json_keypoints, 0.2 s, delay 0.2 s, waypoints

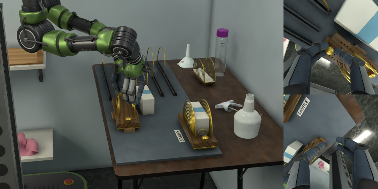R 404 -374 188, 0 0 -100, -64 -77 0, 28, tips 0 -23 145, 12 22 146, -12 22 146. L 398 -73 72, 0 0 -100, 50 -86 0, 14, tips 0 16 144, 12 -14 146, -12 -17 146. Base. Camera 180 -1815 888, 15 89 -43, 99 -17 1
{"right": {"points": [404.4, -373.2, 308.3, 419.6, -355.3, 188.2, 388.9, -392.1, 188.4], "thumb": [0.0, -23.0, 145.0], "index": [11.5, 21.8, 146.1], "middle": [-11.5, 22.4, 146.4]}, "left": {"points": [397.9, -73.2, 192.2, 406.5, -88.0, 72.2, 389.2, -58.4, 72.2], "thumb": [0.0, 15.6, 144.5], "index": [11.5, -14.3, 146.0], "middle": [-11.5, -17.0, 146.4]}, "base": [0.0, 0.0, 0.000]}

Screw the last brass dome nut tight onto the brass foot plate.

{"right": {"points": [404.3, -372.5, 308.1, 419.3, -354.6, 188.0, 388.8, -391.7, 188.3], "thumb": [0.0, -23.6, 144.9], "index": [11.5, 21.7, 146.1], "middle": [-11.5, 23.0, 146.3]}, "left": {"points": [398.8, -73.0, 192.0, 403.9, -81.8, 72.0, 393.8, -64.5, 72.0], "thumb": [0.0, 9.4, 142.4], "index": [11.5, -11.7, 145.3], "middle": [-11.5, -8.0, 143.4]}, "base": [0.6, 0.2, 0.000]}
